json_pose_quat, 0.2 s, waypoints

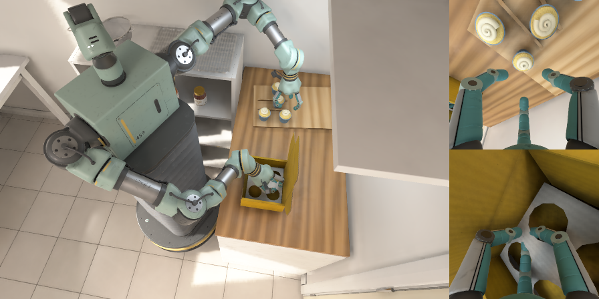R 504 223 30, 60 30 -74, -66 -34 -67, 8, tips 0 -12 142, 10 8 144, -8 8 144. L 347 540 141, 16 1 -99, -30 95 -4, 64, tips 0 42 146, 34 -19 146, -33 -19 146. Base. Camera 602 -230 1099, -31 38 -87, 79 61 -2
{"right": {"position": [0.504, 0.223, 0.030], "rotation": [0.304, -0.797, 0.485, -0.192], "gripper": 0.008, "thumb": [0.000, -0.012, 0.142], "index": [0.010, 0.008, 0.144], "middle": [-0.008, 0.008, 0.144]}, "left": {"position": [0.347, 0.540, 0.141], "rotation": [0.080, -0.151, 0.985, -0.009], "gripper": 0.064, "thumb": [0.000, 0.042, 0.146], "index": [0.034, -0.019, 0.146], "middle": [-0.033, -0.019, 0.146]}, "base": [0.000, 0.000, 0.000]}

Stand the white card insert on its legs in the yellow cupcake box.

{"right": {"gripper": 0.001, "thumb": [0.000, -0.008, 0.140], "index": [0.006, 0.003, 0.141], "middle": [-0.004, 0.001, 0.140]}, "left": {"position": [0.346, 0.540, 0.114], "gripper": 0.065, "thumb": [0.000, 0.042, 0.147], "index": [0.035, -0.020, 0.147], "middle": [-0.035, -0.020, 0.147]}}
